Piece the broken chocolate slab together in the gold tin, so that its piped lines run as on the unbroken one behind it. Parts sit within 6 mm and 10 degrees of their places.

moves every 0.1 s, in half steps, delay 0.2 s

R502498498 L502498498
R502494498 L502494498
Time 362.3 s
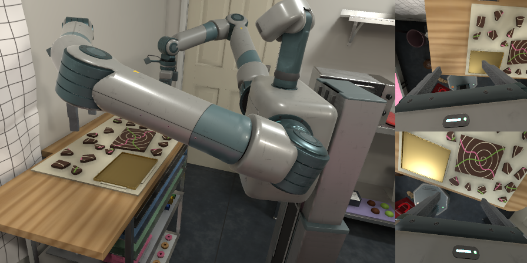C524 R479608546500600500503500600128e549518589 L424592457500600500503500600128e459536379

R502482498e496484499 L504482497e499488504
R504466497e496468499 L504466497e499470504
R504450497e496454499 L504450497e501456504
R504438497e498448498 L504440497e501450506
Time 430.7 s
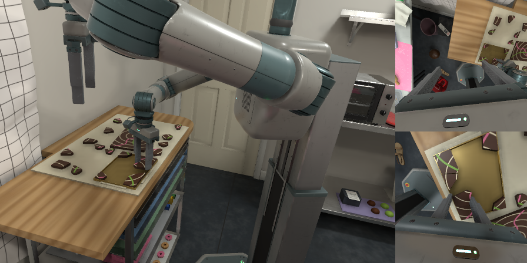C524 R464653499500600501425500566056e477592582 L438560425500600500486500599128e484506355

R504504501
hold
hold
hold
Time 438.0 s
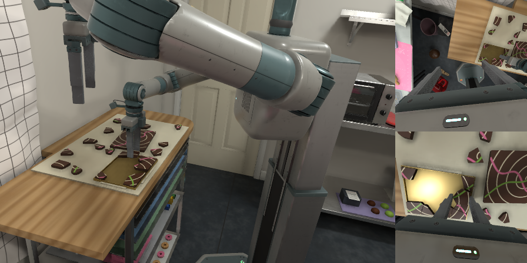C524 R451650516500600500523500597051e483587594 L438560425500600500486500599128e484506355

R502510500
R502510500
R502510502
R503508506
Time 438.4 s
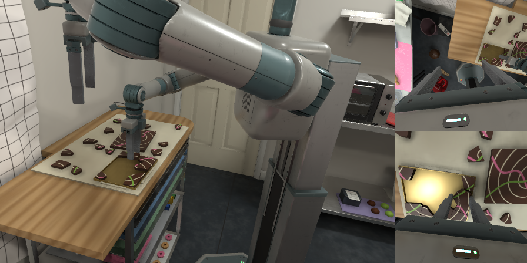C524 R451653515500600500524500597051e484588594 L438560425500600500486500599128e484506355

R503506508
R503504508
R503502506
R503502504
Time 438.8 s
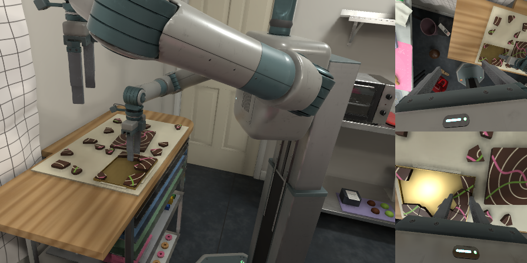C524 R451654516500600500524500597051e485588594 L438560425500600500486500599128e484506355

hold
hold
hold
R502498500500500500512
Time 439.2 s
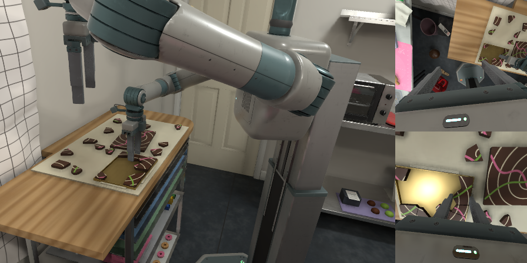C524 R451655517500600500524500597051e486588595 L438560425500600500486500599128e484506355

hold
hold
hold
R504492497
R504482497
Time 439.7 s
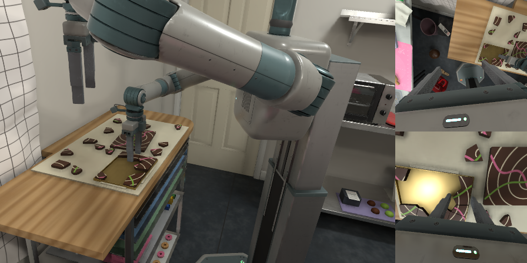C524 R451655517500600500524500597063e486588595 L438560425500600500486500599128e484506355

R501470510500498500500
R500462528
R500464563500494500500
R499474599500492500500e544444573
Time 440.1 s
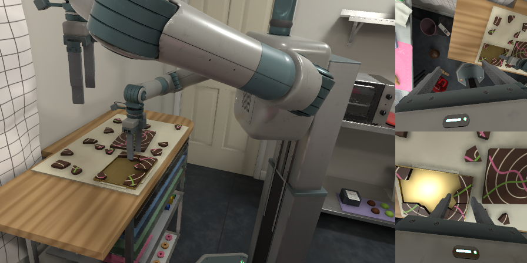C524 R451651519500600500523500597063e486586597 L438560425500600500486500599128e484506355

R498486632500490500500e564434588
R498494648500488500500e577428590
R499498654502488500500
R499498654502488500500
